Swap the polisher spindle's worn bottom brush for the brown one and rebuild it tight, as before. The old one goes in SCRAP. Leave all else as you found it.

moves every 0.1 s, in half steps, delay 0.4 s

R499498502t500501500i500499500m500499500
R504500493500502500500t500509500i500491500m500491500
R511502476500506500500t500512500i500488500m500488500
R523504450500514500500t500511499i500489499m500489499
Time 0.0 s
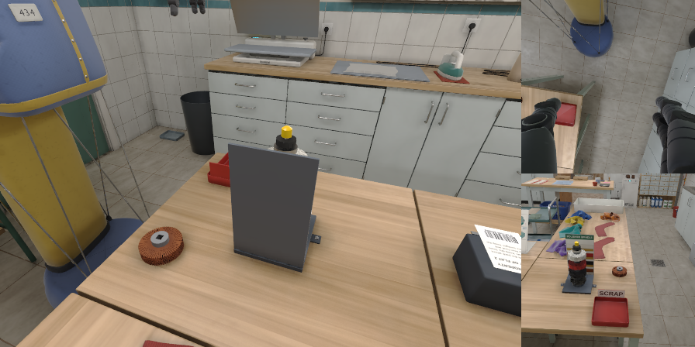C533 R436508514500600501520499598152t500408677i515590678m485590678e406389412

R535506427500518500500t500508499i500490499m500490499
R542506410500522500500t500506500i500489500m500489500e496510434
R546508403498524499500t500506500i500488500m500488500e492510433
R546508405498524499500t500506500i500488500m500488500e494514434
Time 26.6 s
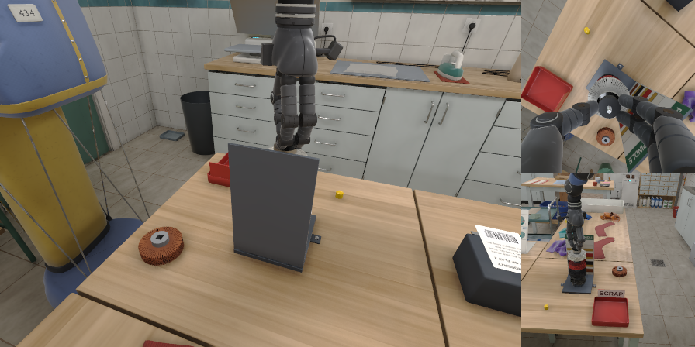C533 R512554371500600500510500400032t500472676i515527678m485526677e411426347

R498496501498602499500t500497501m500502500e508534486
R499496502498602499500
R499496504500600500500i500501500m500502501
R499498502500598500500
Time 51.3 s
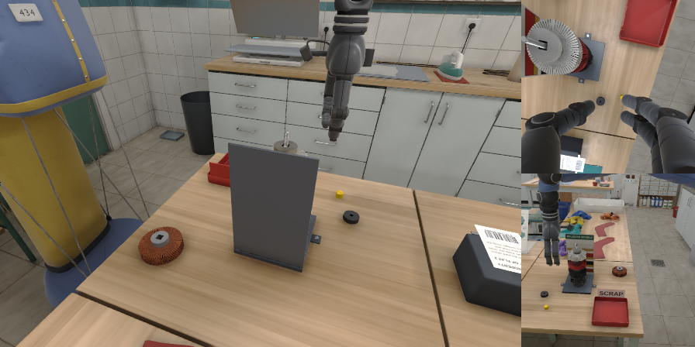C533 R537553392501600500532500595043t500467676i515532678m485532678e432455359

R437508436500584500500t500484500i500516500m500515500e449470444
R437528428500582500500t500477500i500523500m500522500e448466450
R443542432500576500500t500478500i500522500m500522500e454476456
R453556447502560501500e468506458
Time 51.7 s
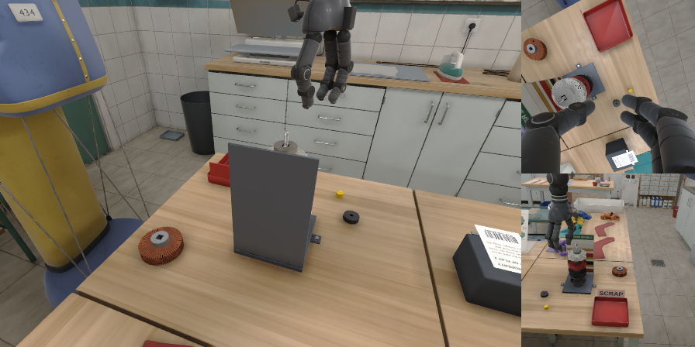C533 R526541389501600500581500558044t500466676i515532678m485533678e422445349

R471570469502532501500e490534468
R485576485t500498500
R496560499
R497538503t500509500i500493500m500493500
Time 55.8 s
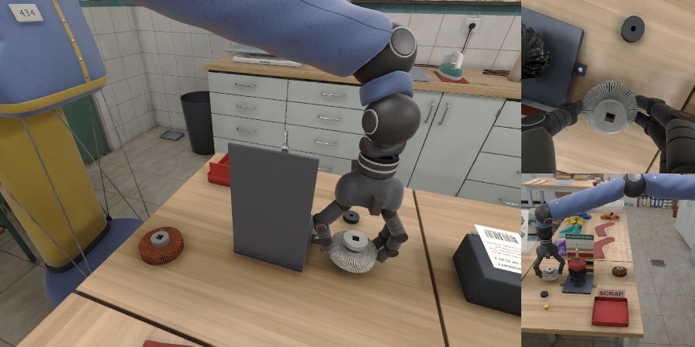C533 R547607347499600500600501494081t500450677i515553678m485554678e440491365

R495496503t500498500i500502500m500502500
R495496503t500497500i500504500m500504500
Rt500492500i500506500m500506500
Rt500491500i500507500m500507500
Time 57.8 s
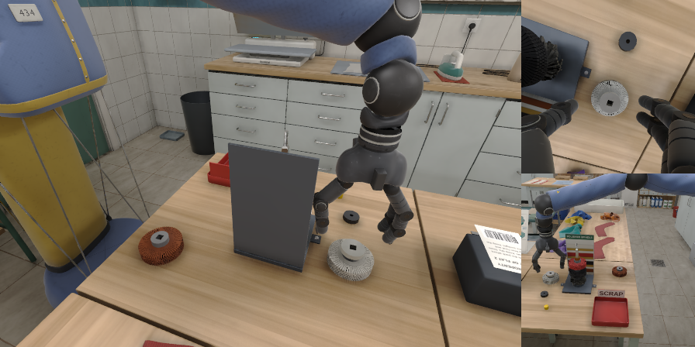C533 R546589353501600497600499495100t500438677i515561678m485561678e437473362

R485422573485500502500
R473428571484500504500
R451448561484500504500e494442534
R427474544484500504500e482436512
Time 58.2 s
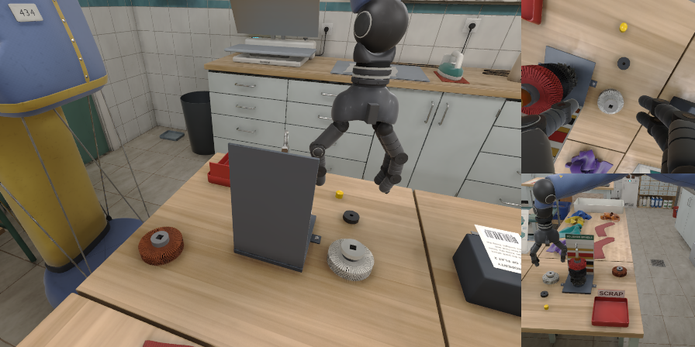C533 R545571368500599487600499495100t500438677i515561678m485561678e438460369

R406500523485500502500e478454483
R400522509485500502500e477480464
R405536496487500502500e482498462
R421546486491502504500e487510465
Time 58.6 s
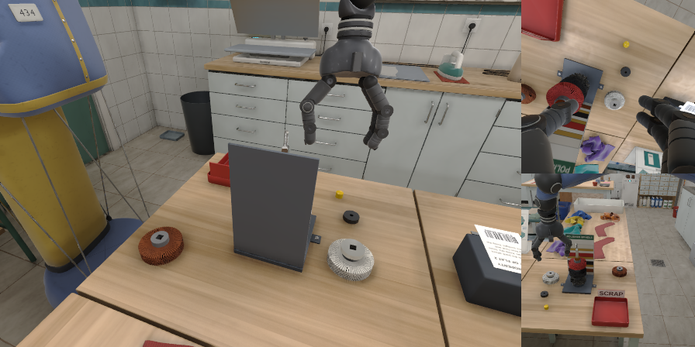C533 R537558381499597475600499495100t500438677i515561678m485561678e435445373

R447554468495502503500e493526467
R473558457e499538468
R486550461
R494534471t500505500i500496500m500496500
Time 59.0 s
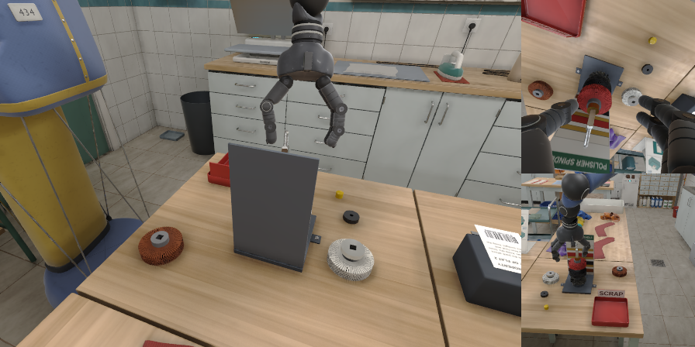C533 R517564382499594465600499495100t500438677i515561678m485561678e429441364

R496516486t500512500i500488500m500488500
R498504499t500506500i500496500m500496500
Ri500499500m500499500
R497500503t500504500i500497500m500496500
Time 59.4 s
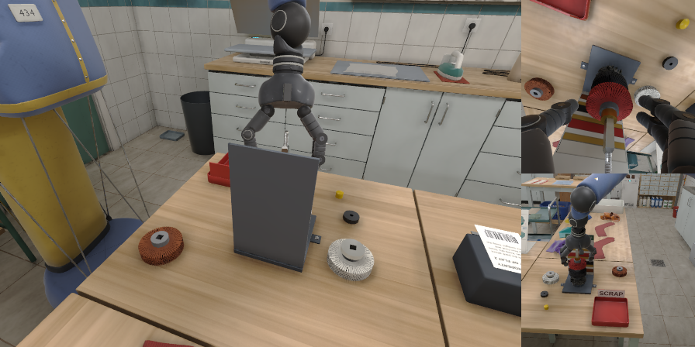C533 R512576373498593463600500495100t500438677i515561678m485561678e429447358

Rt500510499i500492500m500492500
Rt500510499m500491500
Rt500513498i500487499m500485499
Rt500513499i500487499m500485499
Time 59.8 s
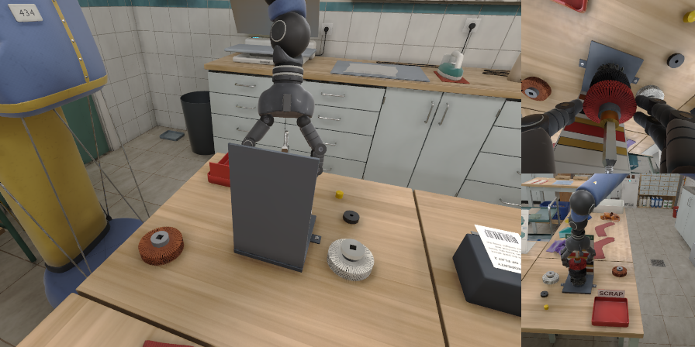C533 R512577372498593463600500495087t500445677i515555678m485556678e429448358

R497494503i500487499m500485499
R497478503
R497454503
R497420503t500513498e490462507
R498396501e484448512
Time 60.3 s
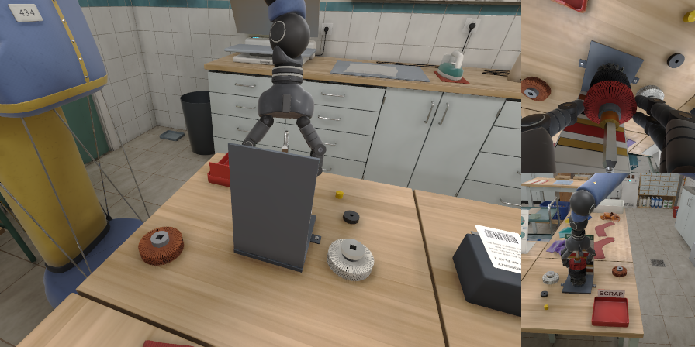C533 R512577372498593463600500495081t500450677i515552678m485554678e428448358

R499388504e482432526
R499390504e481426536
R496392505e481434530
R490406507e480450519
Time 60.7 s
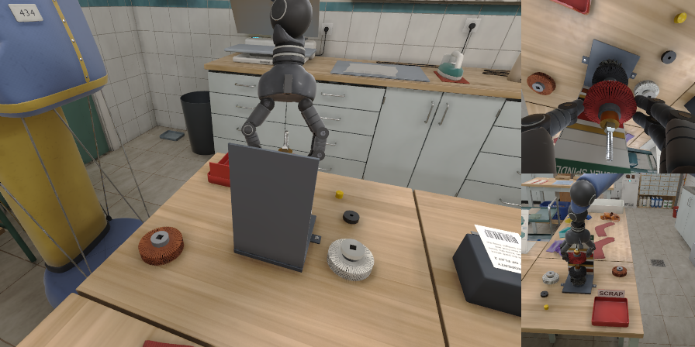C533 R512563372499593463600499495081t500449677i515552678m485554678e425438358

R471436515e478450519
R449472525e476456512
R426498539e476472491
R412520546e480492476
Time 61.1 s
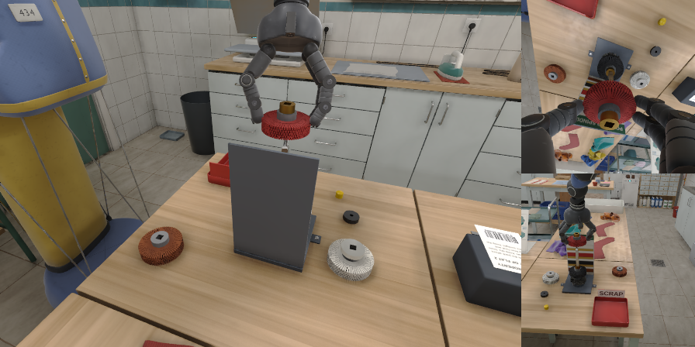C533 R510541372499593464600500495081t500449676i515552678m485553678e419423363

R415544542e489510472
R425564537e505526476
R439584530e518542480
R456594523e528552483
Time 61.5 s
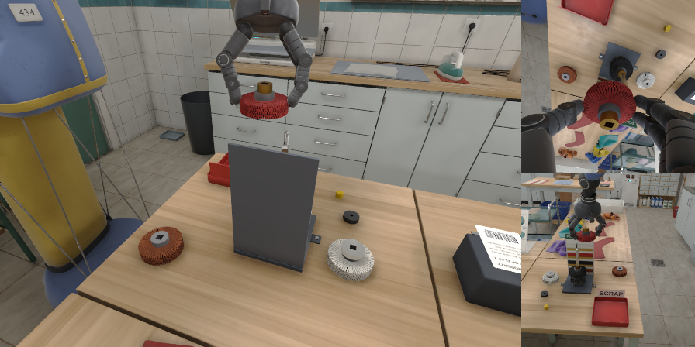C533 R496540379499593463600499495081t500449676i515552678m485553678e412414361

R462600518e532564482
R465598515e532576476
R465598515e531578478
R465598515e532570490
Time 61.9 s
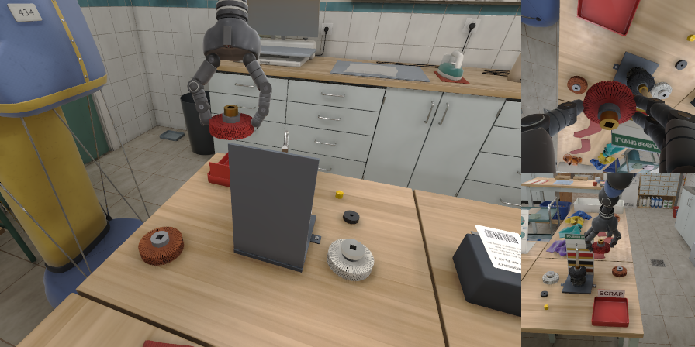C533 R483558385498593463600500495081t500449676i515552678m485553678e414421357

R466598515e532568497
R466598515e530570496
R473590513e528568498
R481578509e525560501
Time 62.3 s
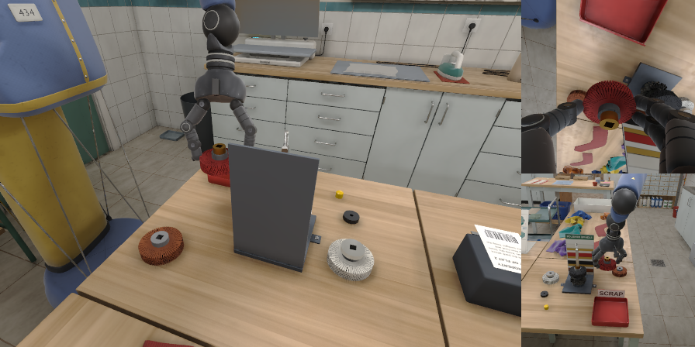C533 R475580387498593463600500495081t500449676i515551678m485553678e421436354

R490564505e519562493
R495554503e511578476
R498536501e504560478
R498520501t500511499i500492499m500490499e503532490
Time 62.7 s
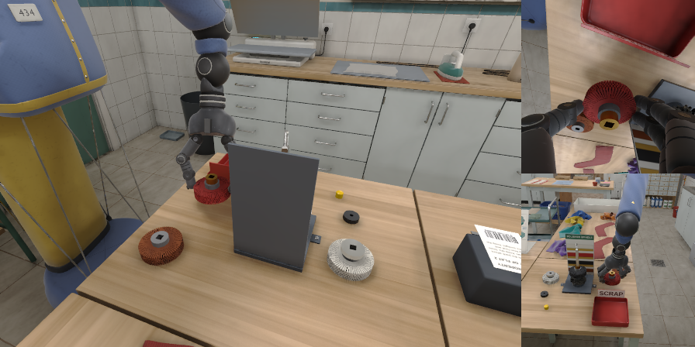C533 R470601390498593463600500494081t500449676i515551678m485553678e428449355

Rt500504500i500497500m500497500
Rt500499500i500501500m500501500
Rt500498500i500502500m500502500
Rt500497500i500503500m500503500
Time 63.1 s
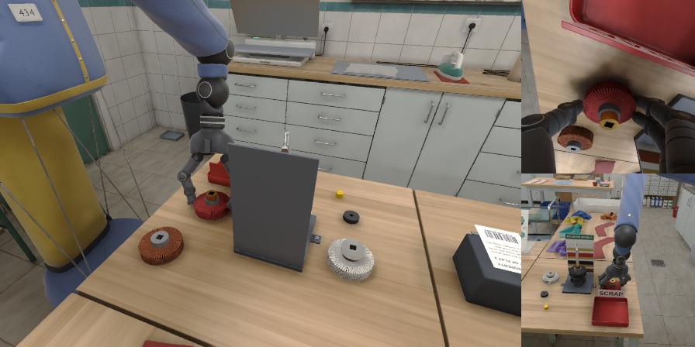C533 R470610389498593463600500494081t500449676i515551678m485553678e429460352

Rt500496500i500504500m500504500
Rt500491500i500507500m500507500
Rt500493500m500504500
hold
R501496502
